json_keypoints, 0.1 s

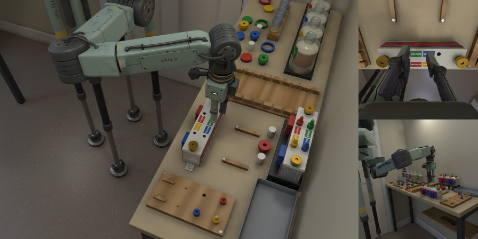R 647 -29 132, 0 0 -100, 44 -90 0, 30. Base. Camera 1058 -512 889, -48 40 -78, 65 76 -1
{"arm": {"points": [646.7, -28.9, 251.7, 635.7, -6.4, 131.7, 657.7, -51.1, 131.6]}, "base": [0.0, 0.0, 0.000]}

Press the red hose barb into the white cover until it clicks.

{"arm": {"points": [690.2, -60.8, 254.7, 679.4, -38.4, 134.7, 701.4, -83.1, 134.7]}}
